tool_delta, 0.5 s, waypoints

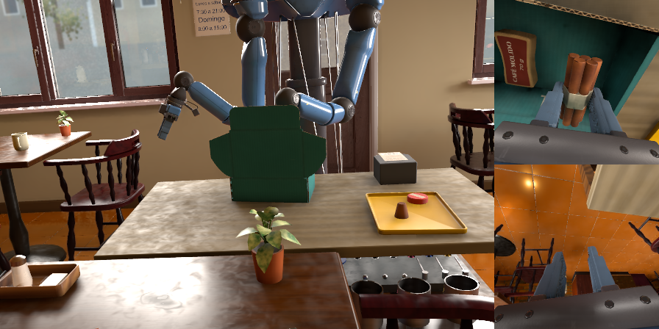R -350 312 1688, -45 88 -13, 28 0 -96, 34. L 105 396 1379, -4 98 -17, 97 0 -25, 39. Base. Camera 484, -2 26 97, 100 7 0

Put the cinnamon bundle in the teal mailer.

R500500500 L512500565501500501498 B500500500
